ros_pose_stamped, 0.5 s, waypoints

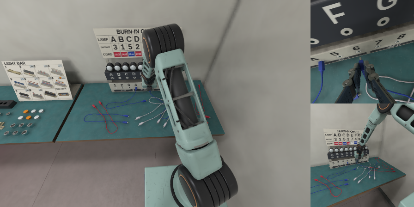R 679 128 70, 50 -1 -87, -1 -100 1, 11. Camera -3 130 708, 64 -4 -77, -6 -100 0
pose: {position: {x: 0.6795, y: 0.1285, z: 0.0703}, orientation: {x: 0.967, y: -0.006, z: 0.256, w: 0.004}}
gripper: {position: 0.0108}

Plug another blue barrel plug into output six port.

pose: {position: {x: 0.6831, y: 0.1304, z: 0.0707}, orientation: {x: 0.966, y: -0.006, z: 0.257, w: 0.004}}
gripper: {position: 0.0055}
